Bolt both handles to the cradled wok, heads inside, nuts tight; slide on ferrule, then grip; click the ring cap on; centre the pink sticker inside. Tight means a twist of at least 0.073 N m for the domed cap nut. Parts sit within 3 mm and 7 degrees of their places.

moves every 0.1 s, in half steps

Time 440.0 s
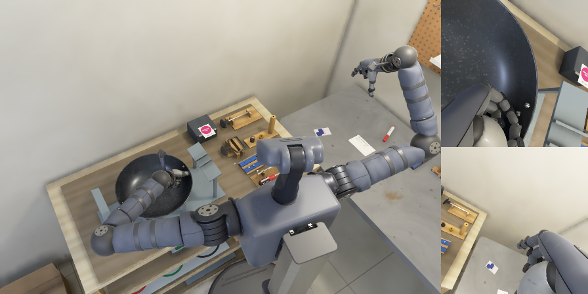C552 R635735505500600500466500594072t515488623i515606624m506544574r490540566l479539559e676744439 L467830466576547544563432463000t518463606i519447608m507456566r490458559l479459554e413774365

L502500501e499494506
L504502502
L505502502
hold
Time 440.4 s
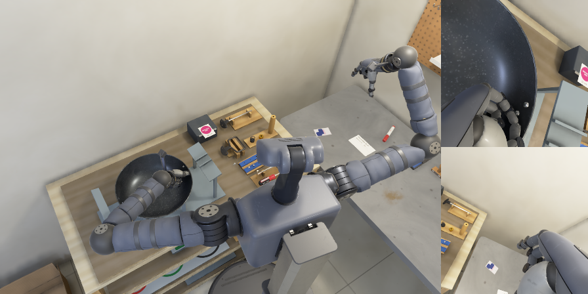C552 R635735505500600500466500594072t515488623i515606624m506544574r490540566l479539559e676744439 L468830467576548544563432463000t518463606i519447608m507456566r490458559l479459554e412773366

L504502502
hold
hold
L500500500
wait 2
Lt500498499i500502499
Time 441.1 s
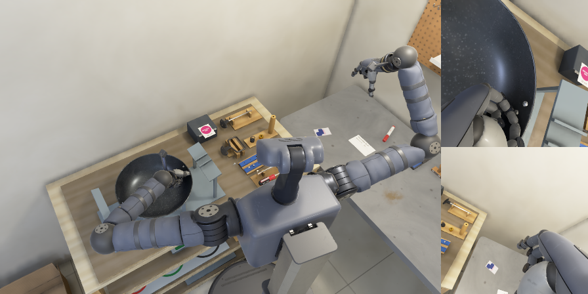C552 R635735505500600500466500594072t515488623i515606624m506544574r490540566l479539559e676744439 L468831467576548544563432463000t518463606i519447608m507456566r490458559l479459554e412773366

Lt500499500i500501500
Lt500502500i500498500
Lt500503500i500497500
Lt500505500i500495500
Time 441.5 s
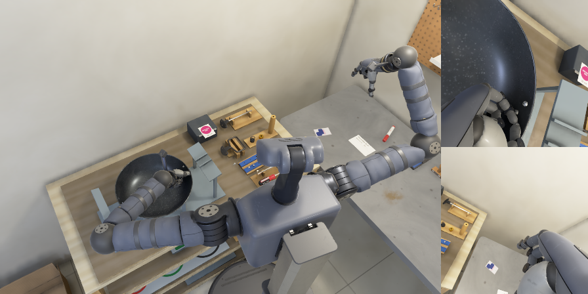C552 R635735505500600500466500594072t515488623i515606624m506544574r490540566l479539559e676744439 L468831467576547544563432463000t518465606i519445608m507456566r490458559l479459554e412773366

Lt500505500i499492500m500500502r500500502l500500502
Lt500502500i499494500m500500505
Lm500500506
Lm500500505r500500502l500500502
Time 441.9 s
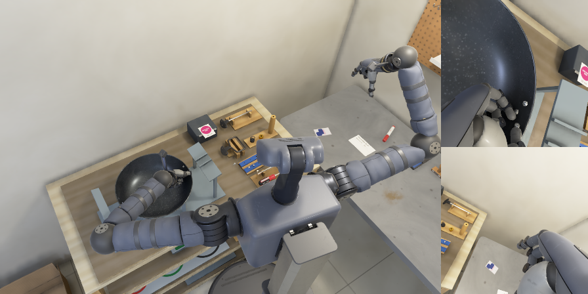C552 R635735505500600500466500594072t515488623i515606624m506544574r490540566l479539559e676744439 L468830467576547544563432463005t518467606i518439608m507456572r490458561l478459556e412773366

Li499498500
Lm500500502r500500502
Lr500500502l500500501
hold
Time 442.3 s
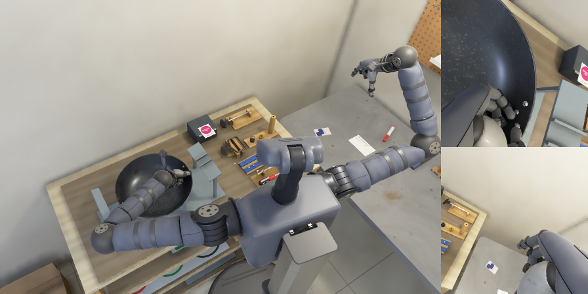C552 R635735505500600500466500594072t515488623i515606624m506544574r490540566l479539559e676744439 L468830467576548544563432463005t518467606i518438608m507456574r490458564l478459557e412773366

R497510507t500508501i500492501 L498498499r500501501l500501501
R492526523501502503500t500512501i500489501 L495496498r500501501
R485548544502502505500t500512501i500487501 L487492494i500501500
R480570563501502507500t500510497i500487491 L480486491r500501501l501501501
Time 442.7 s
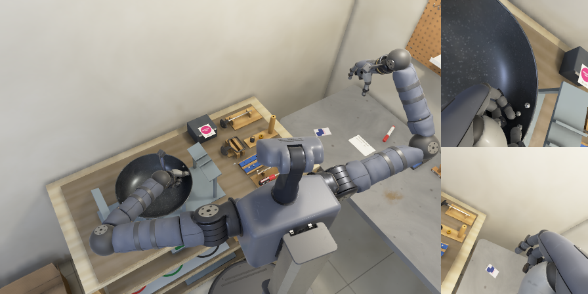C552 R632742512498600501467499594052t515500624i515592625m506544574r490540566l479539559e676747440 L466829466576548544564432464005t518467606i518438608m507456574r490459565l478460558e412772365

R476582573500504509500t500511491i500486485 L470472484
R474584576502504510500t501513483i501489484 L455454478r500501501
R473584574503504508500t501510486i501490491 L457432478
R473582574503504508500t500511491i501490497 L473414486
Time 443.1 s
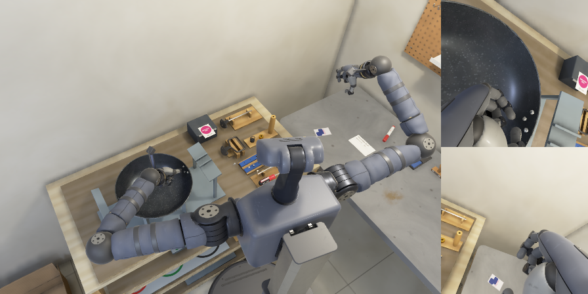C552 R626761528492600501469496595029t517515609i516575608m506544574r490540566l479539559e675750443 L458817462576548544564432464005t518467606i518438608m507456574r490460566l479461559e413767356

R474582576504504511500t501511497i501490499 L489412495
R474584576504504511500t501510499i501494500 L498430499
R474586576505504509500t501509499i501495500 L502456501500500500500
R474584576505504509500t500500499i501495498m500500499r500501499 L500482500
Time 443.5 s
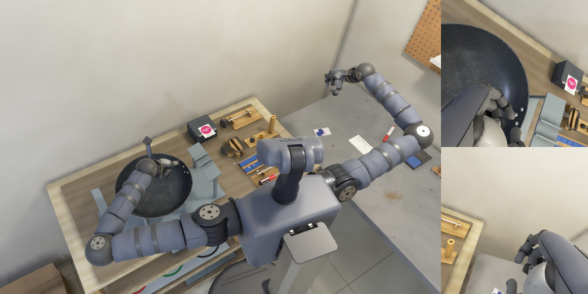C552 R620779544485599503472493596012t517527607i518566608m506544574r490540566l479539559e672744448 L457804461576548544564432464005t518467606i518438608m507456574r490460566l479461559e414764353

R473582575505504509500t499495500i500497500m500499500r500501500 L497496501
R472582577505504509500t500499500m500500501
R474584578504504511500t500503500m500500501
R474584578504504511500
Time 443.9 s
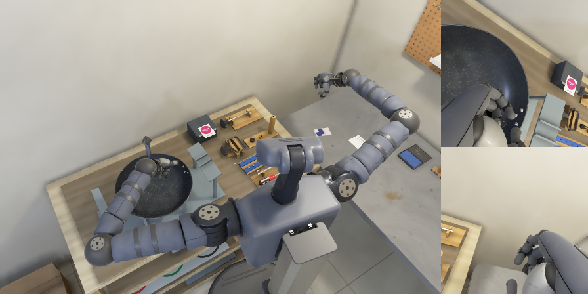C552 R614797561478597505475489596012t517527606i518565608m506543574r490541566l479539559e662739460 L457804462576548544564432464005t518467606i518438608m507456574r490460566l479461559e414764353

R474584576505504509500t500504499i500496498m500500499r500500499
R473584575505504509500t500502500i500500499m500501500r500499500
R477572566503504508500i500501500m500501500e447542559
R481552546504504506500m500500501e451518546
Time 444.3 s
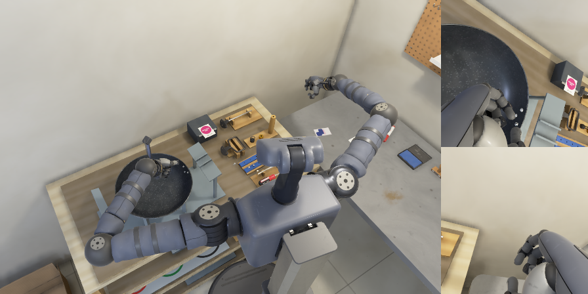C552 R609814575473596507478487597010t517529606i518564608m506544574r490540566l479539559e651746475 L457804462576548544564432464005t518467606i518438608m507456574r490460566l479461559e414764353

R485534533e451496535
R494516519e466492522
Rr500501500e486494507
hold
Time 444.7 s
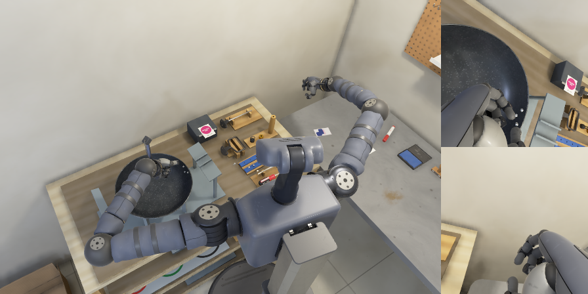C552 R608817579472596509479485597009t517529606i518565608m506543575r490540566l479539559e644746480 L457805462576548544564432464005t518467606i518438608m507456574r490460566l479461559e414764353

hold
hold
B500500508
B500500523
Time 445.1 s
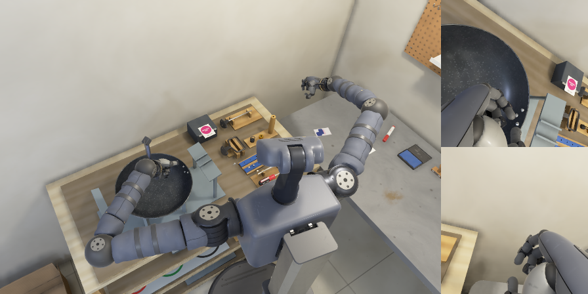C552 R605817579472596509478485596009t517529606i518565608m506543575r490540566l479539559e643746480 L456804460575548545564432465005t518467606i518438608m507456574r490460566l479461559e414764353

R496500500 L499500497 B500500542
B500500555
R492498499500500500500 L495500496 B500500563
B500500566
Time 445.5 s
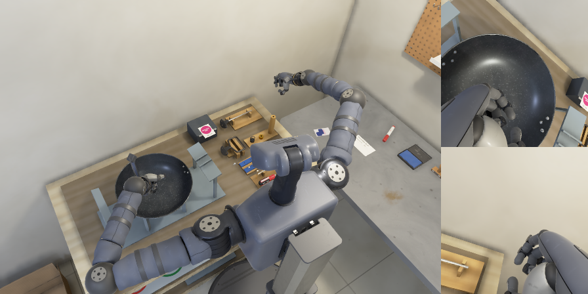C552 R569817585471596503462485591009t517529606i518565608m506543575r490540566l479539559e626746493 L443804442567548557569432476005t518467606i518438608m507456574r490460566l479461559e419764331

B500500563
R502500501 B500500554
R504500502 L502500501 B500500540
B500500524
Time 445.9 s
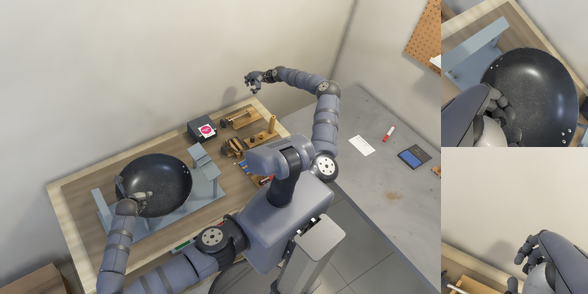C552 R538817585471596499449485585009t517529606i518565608m506543575r490540566l479539559e606746503 L434804425557548567572432486005t518467606i518438608m507456574r490460566l479461559e429764310

R506500501 L503500503
hold
hold
hold
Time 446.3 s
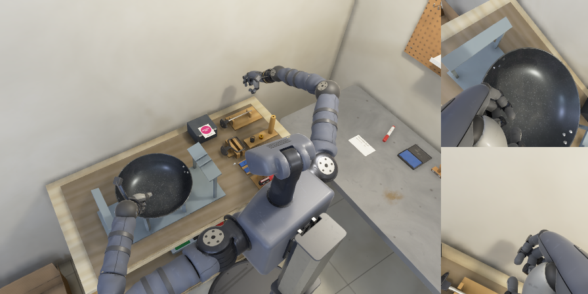C552 R537817585471596499448485584009t517529606i518565608m506543575r490540566l479539559e604746504 L434804425557548567572432487005t518467606i518438608m507456574r490460566l479461559e429764308

hold
R521486503503502499500
R549472509505506498500
R578458513508508497500
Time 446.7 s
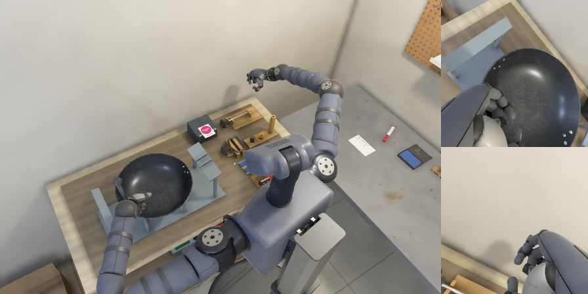C552 R544813587472596502451483585009t517529606i518565608m506543575r490540566l479539559e608744503 L434804425557548567572432487005t518467606i518438608m507456574r490460566l479461559e429764308

R596448517508510497500
R604442518509512495500
R604442516511512496500
R605448510508512497500
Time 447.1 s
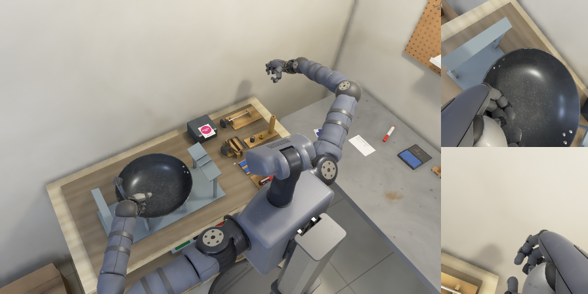C552 R567801591474596512458478588009t517529606i518565608m506543575r490540566l479539559e621739496 L434804425557548567572432487005t518467606i518438608m507456574r490460566l479461559e429764308

R610458504506514496500
R615466499506514496500
R616470495506514496500
R617480489503514497500
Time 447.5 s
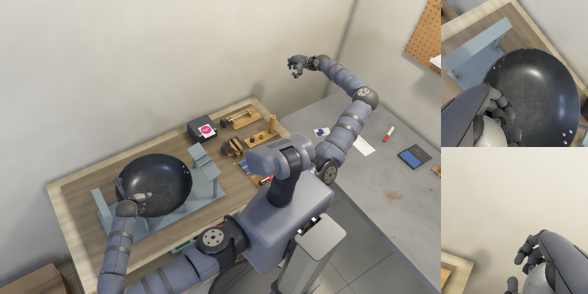C552 R592794591478596519467475591009t517529606i518565608m506543575r490540566l479539559e635739487 L434804425557548567572432487005t518467606i518438608m507456574r490460566l479461559e429764308

R615490484501514498500e555514457
R610506479500514500500e548512458
R604520474497514501500e540506459
R593544469495514502500e533508466
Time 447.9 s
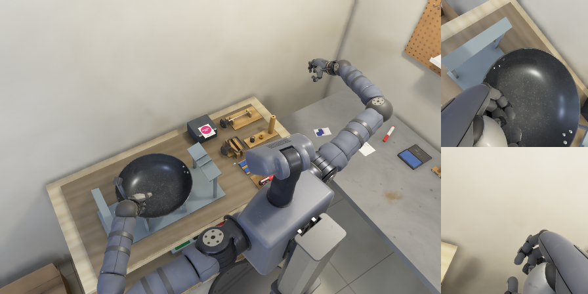C552 R615797586479596520477475594009t517529606i518565608m506543575r490540566l479539559e646743478 L434804425557548567572432487005t518467606i518438608m507456574r490460566l479461559e429764308

R578566467492512503500
R547588469489508506500
R516600474489504506500
R480606482489500506500
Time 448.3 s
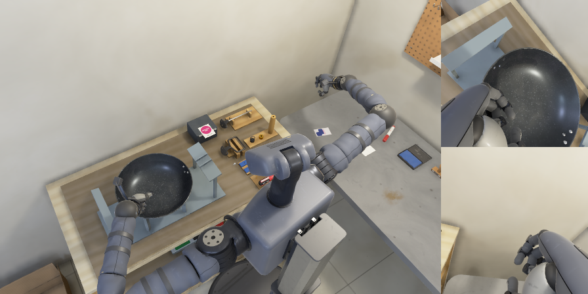C552 R622816579476596514482481597009t517529606i518565608m506543575r490540566l479539559e650748475 L434804425557548567572432487005t518467606i518438608m507456574r490460566l479461559e429764308

R452600489489496506500
R429590497489492506500
R413578503491490505500
R403566507494488504500
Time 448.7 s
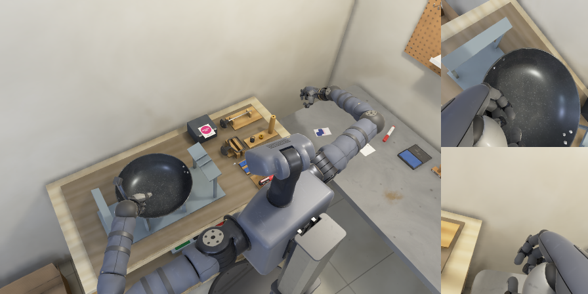C552 R606835579471596505477488597009t517529606i518565608m506543575r490540566l479539559e647763481 L434804425557548567572432487005t518467606i518438608m507456574r490460566l479461559e429764308

R397552510497488503500
R389540512499486502500
R384532514499486502500
R383522515502484501500
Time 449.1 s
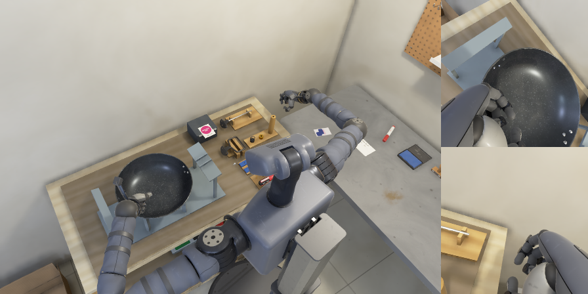C552 R581844581469595500467489594009t517529606i518565608m506543575r490540566l479539559e637780487 L434804425557548567572432487005t518467606i518438608m507456574r490460566l479461559e429764308

R382516515502484501500
R382506513503484499500
R381496512505484498500
R382492513507484499500
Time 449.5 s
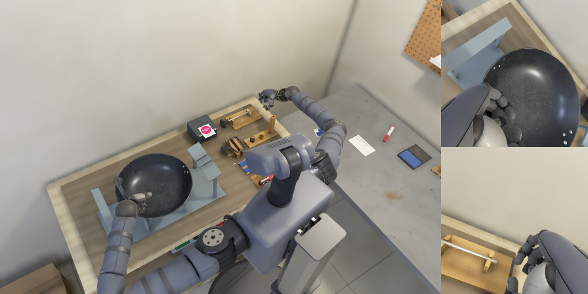C552 R555844584469595499455487588009t517529606i518565608m506543575r490540566l479539559e622790494 L434804425557548567572432487005t518467606i518438608m507456574r490460566l479461559e429764308

R388494511505484498500
R413512509504488500500
R445534506503494499500
R473542501
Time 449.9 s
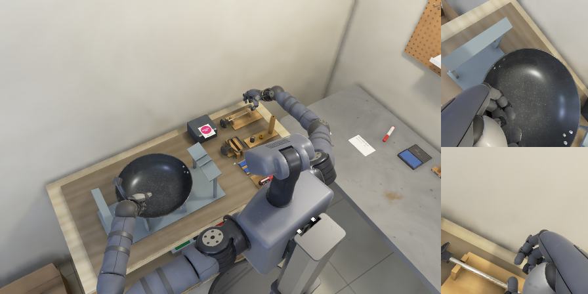C552 R539849586471596499448486584009t517529606i518565608m506543575r490540566l479539559e606795498 L434804425557548567572432487005t518467606i518438608m507456574r490460566l479461559e429764308

R487536499
R494522499
hold
R500500500
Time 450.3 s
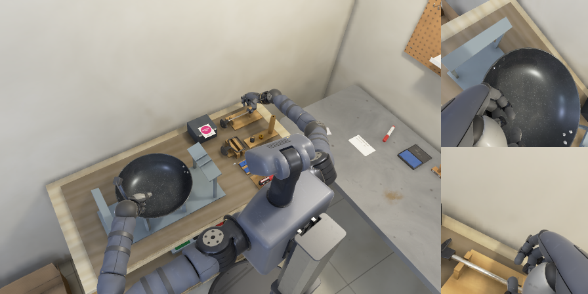C552 R537852585471596499449485585009t517529606i518565608m506543575r490540566l479539559e603797498 L434804425557548567572432487005t518467606i518438608m507456574r490460566l479461559e429764308

hold
hold
R498508499
R494520499
R487534499
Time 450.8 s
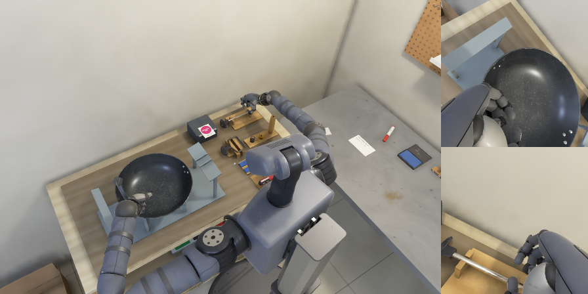C552 R536855585471596499449485585009t517529606i518565608m506543575r490540566l479539559e602798498 L434804425557548567572432487005t518467606i518438608m507456574r490460566l479461559e429764308

R486542498
R487540499
R491530500
R494520499
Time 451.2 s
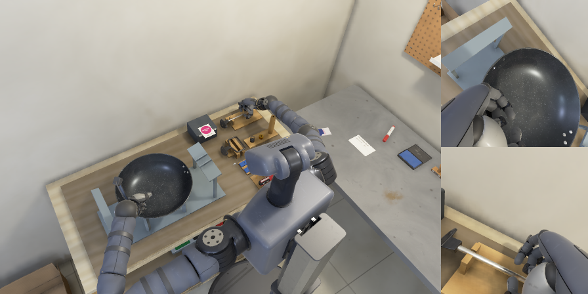C552 R534863585471596499449485585009t517529606i518565608m506543575r490540566l479539559e596801497 L434804425557548567572432487005t518467606i518438608m507456574r490460566l479461559e429764308

R496512500
R498508499
hold
R500500500
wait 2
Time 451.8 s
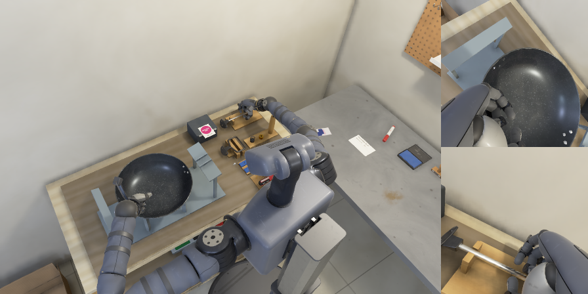C552 R533865585471596499449485585009t517529606i518565608m506543575r490540566l479539559e594802497 L434804425557548567572432487005t518467606i518438608m507456574r490460566l479461559e429764308

hold
Rt500505500i500495500
hold
Ri501495500
Ri501495500
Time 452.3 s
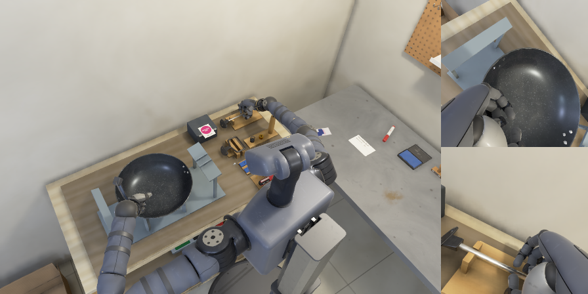C552 R533865585471596499449485585002t517534607i518560608m506543575r490540566l479539559e594802497 L434804425557548567572432487005t518467606i518438608m507456574r490460566l479461559e429764308

Ri501495500
Rt500502500i500495500
Rt500497500i500495500
Rt501501499i500497499
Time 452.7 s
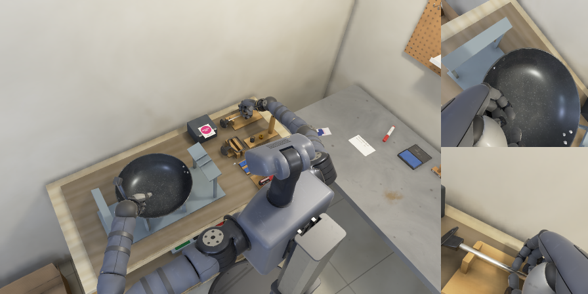C552 R533864585471596499449485585001t517533607i519554608m506543575r490540566l479539559e595802497 L434804425557548567572432487005t518467606i518438608m507456574r490460566l479461559e429764308

Rt502515491i503486490m500500498r500500498l500500499
Rt504527482i506478480m500500497r500500497l500500497
Rt505529477i507475476m500500497
Rt505528479m500500497r500500497l501500497
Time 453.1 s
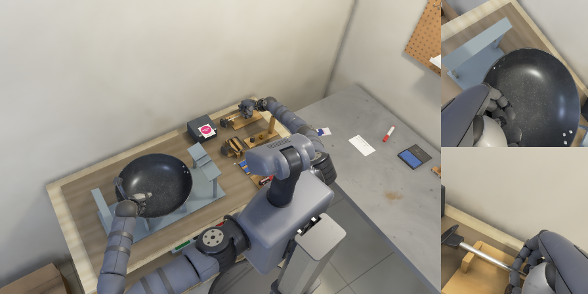C552 R533865585471596499449485585000t518538605i519553607m506543571r490540563l479539557e594802497 L434804425557548567572432487005t518467606i518438608m507456574r490460566l479461559e429764308

Rt505529478i507474476m500500497r500500497
Rm500500497r500500497l501501498
Rm500500497r500500497l500500498
R500498500
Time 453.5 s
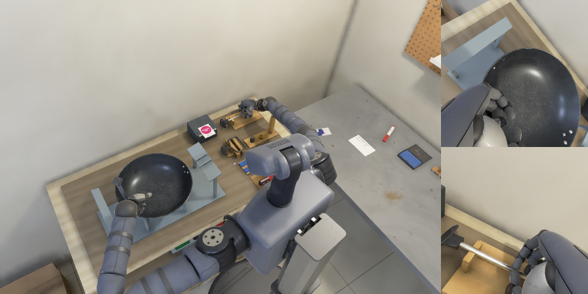C552 R533865585471596499449485585000t518538605i519553607m506543568r490540560l479540554e595802497 L434804425557548567572432487005t518467606i518438608m507456574r490460566l479461559e429764308

R500494500i507473475m500500497r500501497l500500498
R502484501
R502470501m500500497
R497450497m500501498r499501498l500501499
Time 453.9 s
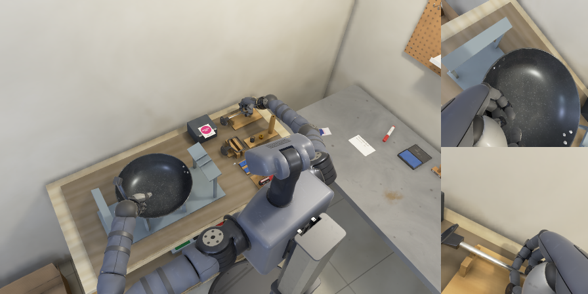C552 R534860585471596499449485585000t518539605i519554607m506544564r490541558l479540552e597801497 L434804425557548567572432487005t518467606i518438608m507456574r490460566l479461559e429764308

R492428488e545468507
R486418474500498500500e551462508
R474426451499494497500m500501499r500502499l500501499
R461436432500492496500
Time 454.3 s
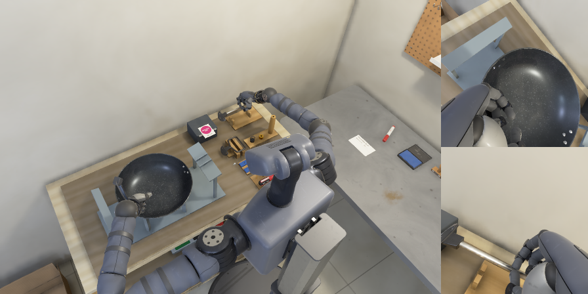C552 R529844577472596499446486583000t518539605i519554607m506545563r490543556l478541551e607794498 L434804425557548567572432487005t518467606i518438608m507456574r490460566l479461559e429764308

R455442425499492493500
R453442424498492495500
R452444421498492495500
R452446421500492496500
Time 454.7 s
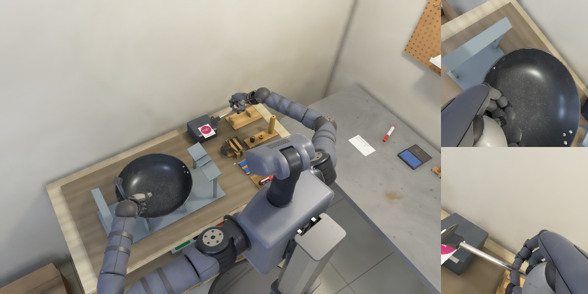C552 R519832560477597497441488580000t518539605i519554607m506545563r490543556l478542551e612790498 L434804425557548567572432487005t518467606i518438608m507456574r490460566l479461559e429764308

R454446422500492496500
R452448421498492495500
R451450419499492493500
R451452419501492494500
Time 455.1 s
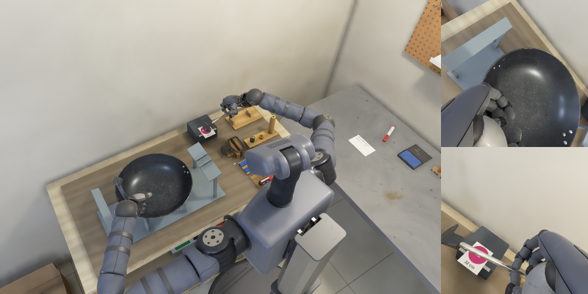C552 R509820543481598497437491577000t518539605i519554607m506545563r490543556l478542551e610788500 L434804425557548567572432487005t518467606i518438608m507456574r490460566l479461559e429764308

R451456419501492494500e470490513
R450458416501492494500
R450460416499490493500
R448462415498490495500
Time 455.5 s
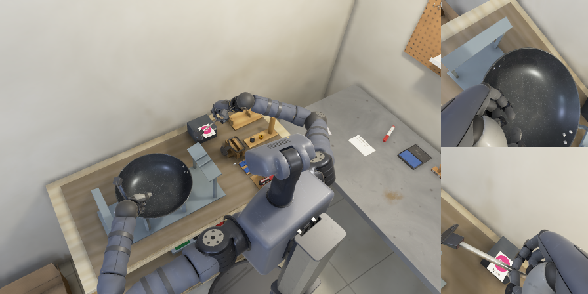C552 R499811525486599496431494572000t518539605i519554607m506545563r490543556l478542551e602787502 L434804425557548567572432487005t518467606i518438608m507456574r490460566l479461559e429764308

R447466413501492494500
R447470413501492494500
R447472413501490494500
R447474413501490494500e423486505
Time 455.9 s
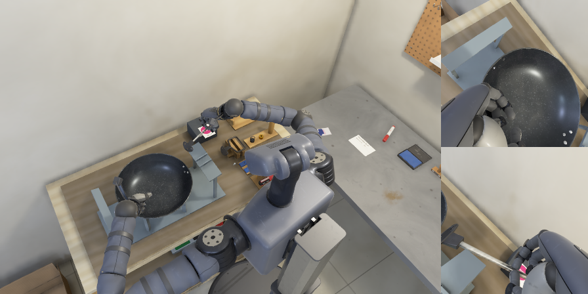C552 R487805506491600496426496568000t518539605i519554607m506545563r490543556l478542551e587786504 L434804425557548567572432487005t518467606i518438608m507456574r490460566l479461559e429764308

R448476411501492494500
R448478411501492494500
R448480411501492494500
R451482419501492494500
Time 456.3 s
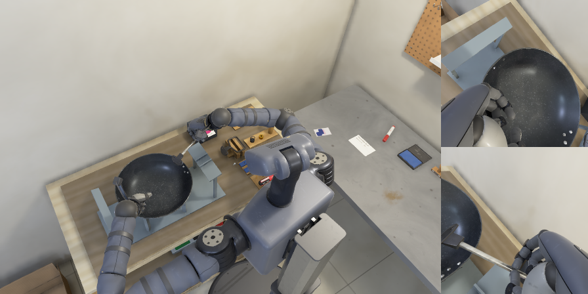C552 R476800486496600497423499563000t518539605i519554607m506545563r490543556l478542551e568784503 L434804425557548567572432487005t518467606i518438608m507456574r490460566l479461559e429764308

R462486434502492496500
R476492456502494496500
R489496480
hold
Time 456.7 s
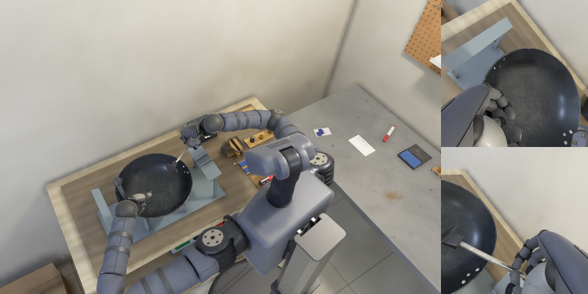C552 R472799479499600498421500561000t518539605i519554607m506545563r490543556l478542551e558782501 L434804425557548567572432487005t518467606i518438608m507456574r490460566l479461559e429764308

hold
hold
B500500498
B500500487
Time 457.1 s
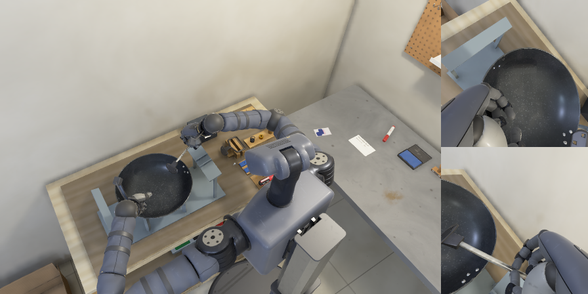C552 R472799479499600498421500561000t518539605i519554607m506545563r490543556l478542551e558782501 L434804425557548567572432486005t518467606i518438608m507456574r490460566l479461559e429764309

B500500470
R503500503 L503500503 B500500453
R506500507499502502500 B500500442
L505500504 B500500435
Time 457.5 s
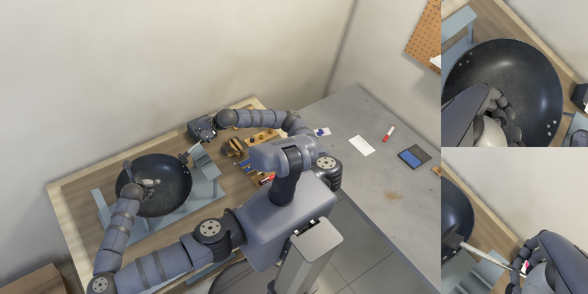C552 R488799490498600498431500572000t518539605i519554607m506545563r490543556l478542551e574782499 L443805442567548558569432476005t518467606i518438608m507456574r490460566l479461559e422764325

B500500434
B500500438
B500500447
B500500460
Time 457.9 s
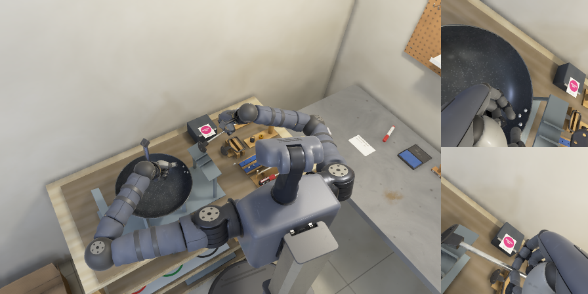C552 R510799500497600498445500584000t518539605i519554607m506545563r490543556l478542551e597782493 L457805461576548545564432464005t518467606i518438608m507456574r490460566l479461559e414764350

L498498499 B500500476
R497498497
R495498496 L495500496
hold
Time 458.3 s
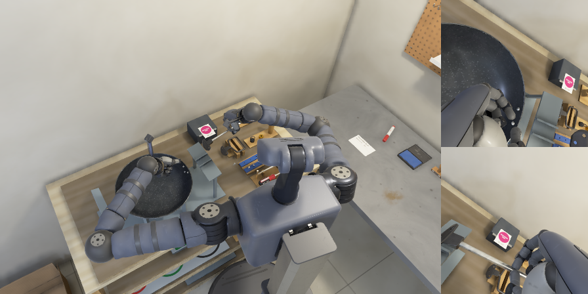C552 R513799500497600498447500585000t518539605i519554607m506545563r490543556l478542551e601782491 L459804463577548543563432462005t518467606i518438608m507456574r490460566l479461559e413764356

hold
hold
hold
R500500500
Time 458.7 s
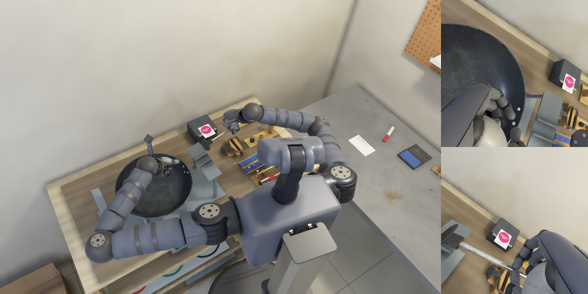C552 R513799501497600498447500585000t518539605i519554607m506545563r490543556l478542551e601782491 L459804463577548543563432463005t518467606i518438608m507456574r490460566l479461559e414764356

hold
hold
hold
Lt500501501i500499501
Lt500506507i499493509m499500508
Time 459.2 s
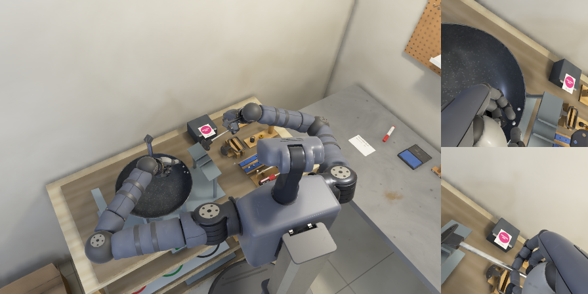C552 R512799501497600498447500585000t518539605i519554607m506545563r490543556l478542551e601782491 L459804463577548543563432463005t518468606i518438608m507456574r490460566l479461559e414764356

Lt500520517i498478517m498491530
Lt501532517i504464515m497466546
Lt500533510i504467506m499443540
Lt497525501i506481499m501453521
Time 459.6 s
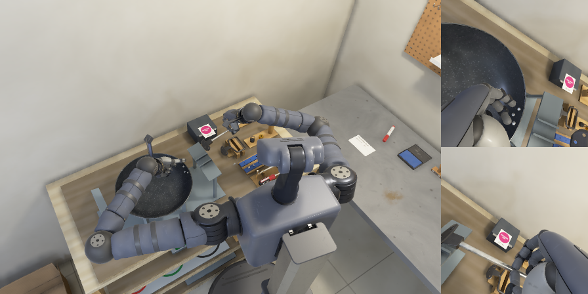C552 R512799501497600498447500585000t518539605i519554607m506545563r490543556l478542551e601782491 L459804463577548543563432463070t518499625i520402626m504425622r490460566l479461559e414764356

Li504493498m503469503
Lt498506498i503497499m502487499
hold
hold
